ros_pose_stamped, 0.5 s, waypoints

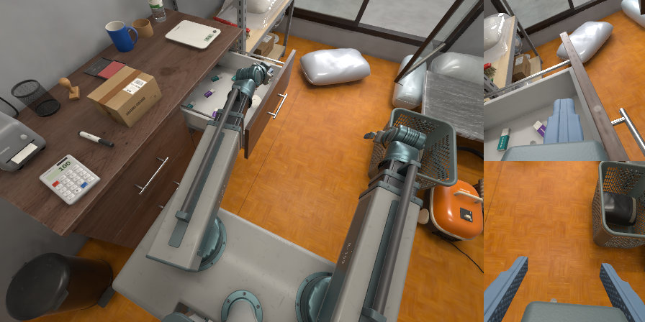R 644 -235 146, 64 -7 -77, -3 -100 7, 80. L 745 252 217, 88 -2 -47, -15 -95 -26, 0. Camera 21 29 774, 45 22 -87, 44 -90 0
right_pose: {position: {x: 0.6445, y: -0.2349, z: 0.1463}, orientation: {x: 0.940, y: -0.001, z: 0.338, w: 0.038}}
right_gripper: {position: 0.0800}
left_pose: {position: {x: 0.7450, y: 0.2519, z: 0.2174}, orientation: {x: -0.846, y: 0.134, z: -0.510, w: 0.072}}
left_gripper: {position: 0.0000}

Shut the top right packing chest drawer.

right_pose: {position: {x: 0.6445, y: -0.2351, z: 0.1463}, orientation: {x: 0.940, y: -0.001, z: 0.339, w: 0.038}}
left_pose: {position: {x: 0.7469, y: 0.1629, z: 0.2091}, orientation: {x: -0.865, y: 0.044, z: -0.455, w: 0.206}}
left_gripper: {position: 0.0004}
